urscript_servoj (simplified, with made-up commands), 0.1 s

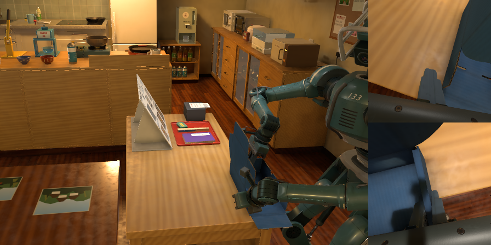R joints 64 38 -86 120 -133 88 83, 415 -109 116, 34 -1 -94, -2 -100 0, 9. L joints 70 49 -87 82 -59 50 -67, 532 162 133, 12 -70 -71, -99 -16 -1, 0. Torso joints 353. Base. Camera 882 1077 847, -14 -91 -40, -99 15 3
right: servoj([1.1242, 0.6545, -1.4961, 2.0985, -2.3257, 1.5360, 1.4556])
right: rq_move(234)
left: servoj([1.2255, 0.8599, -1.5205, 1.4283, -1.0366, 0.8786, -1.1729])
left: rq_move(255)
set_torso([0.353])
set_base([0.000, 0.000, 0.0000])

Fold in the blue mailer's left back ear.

right: servoj([1.1331, 0.6529, -1.4909, 2.0637, -2.3128, 1.5118, 1.4083])
right: rq_move(241)
left: servoj([1.2418, 0.8912, -1.5617, 1.5284, -1.1084, 0.8145, -1.0617])
